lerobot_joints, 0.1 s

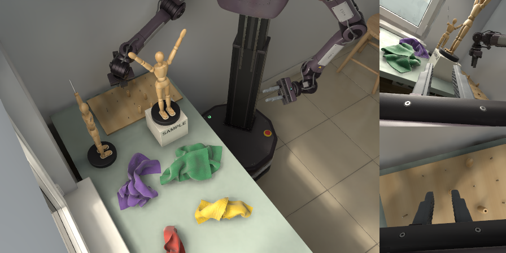R joints -8 20 18 80 -18 -92 -44, 307 -506 872, -33 -29 -90, -68 74 2, 27. L joints -21 38 -65 65 56 66 -108, 193 150 911, 64 -76 12, -72 -54 43, 30. Torso joints 933. Base. Camera 1319 219 2207, -54 -21 -82, -34 94 -2
{"right_j1.pos": -8.2, "right_j2.pos": 20.4, "right_j3.pos": 18.3, "right_j4.pos": 79.8, "right_j5.pos": -18.2, "right_j6.pos": -91.9, "right_j7.pos": -43.7, "right_grip.pos": 25, "left_j1.pos": -21.3, "left_j2.pos": 38.4, "left_j3.pos": -64.7, "left_j4.pos": 65.4, "left_j5.pos": 56.2, "left_j6.pos": 66.3, "left_j7.pos": -108.1, "left_grip.pos": 27, "t1.pos": 933.3, "forward.pos": 0.0, "left.pos": 0.0, "turn_left.pos": 0.0}

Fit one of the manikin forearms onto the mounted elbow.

{"right_j1.pos": -8.1, "right_j2.pos": 21.9, "right_j3.pos": 12.2, "right_j4.pos": 73.6, "right_j5.pos": -14.1, "right_j6.pos": -88.9, "right_j7.pos": -38.1, "right_grip.pos": 25, "left_j1.pos": -21.3, "left_j2.pos": 38.4, "left_j3.pos": -64.7, "left_j4.pos": 65.4, "left_j5.pos": 56.2, "left_j6.pos": 66.3, "left_j7.pos": -108.1, "left_grip.pos": 27, "t1.pos": 933.3, "forward.pos": 0.0, "left.pos": -0.1, "turn_left.pos": 0.0}
